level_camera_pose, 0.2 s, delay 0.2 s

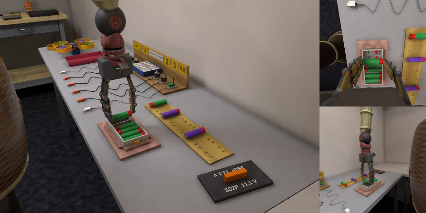R -137 387 712, 0 100 0, 87 0 49, 69. Camera 463, -1 47 88, 100 3 0
R466597428500600500587500549069

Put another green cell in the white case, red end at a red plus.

R466599428500600500587500549063
